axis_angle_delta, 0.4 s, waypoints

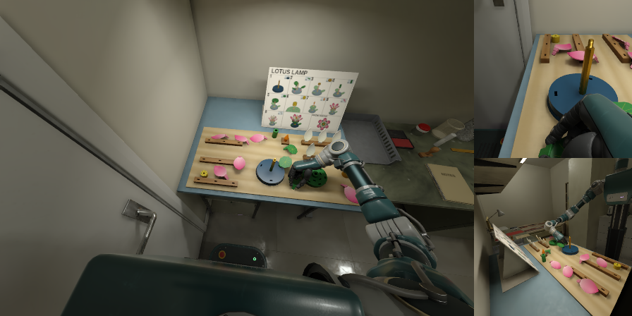R 421 -216 33, -56 17 -81, 29 96 0, 5, tips 15 31 125, 16 59 127, 6 44 74, -10 40 66, -22 39 59. Base. Head 7 58. Camera 122 3 685, 53 6 -85, 11 -99 0

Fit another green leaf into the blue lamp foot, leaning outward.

position: 0.0 0.2 2.6; gripper: 0.0; thumb: 0.1 1.0 -0.4; index: 0.1 -1.0 -0.4; middle: 0.0 0.0 -0.4; ring: 0.0 0.0 -0.4; little: 0.1 0.1 -0.4
base: 0.0 0.0 0.0
